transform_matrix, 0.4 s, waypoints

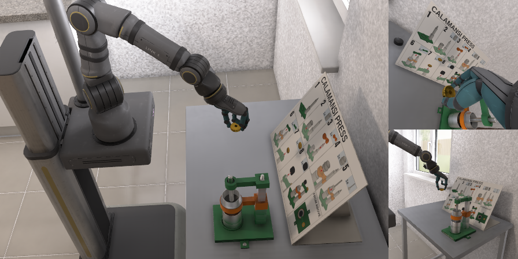R 449 -139 1041, 0 1 -100, 92 -38 -1, 15, tips 13 20 104, 12 58 105, 5 38 53. Base. Camera 383 -985 1896, -4 70 -71, 100 -1 -8
matrix: 0.385 0.923 -0.003 0.449 0.923 -0.385 0.015 -0.139 0.012 -0.009 -1.000 1.041; gripper: 0.015; thumb: 0.013 0.020 0.104; index: 0.012 0.058 0.105; middle: 0.005 0.038 0.053
base: 0.000 0.000 0.000

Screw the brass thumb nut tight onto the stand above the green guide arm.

matrix: 0.339 0.941 -0.001 0.489 0.941 -0.339 0.003 -0.275 0.002 -0.002 -1.000 1.067; gripper: 0.000; thumb: 0.014 0.031 0.102; index: 0.015 0.047 0.103
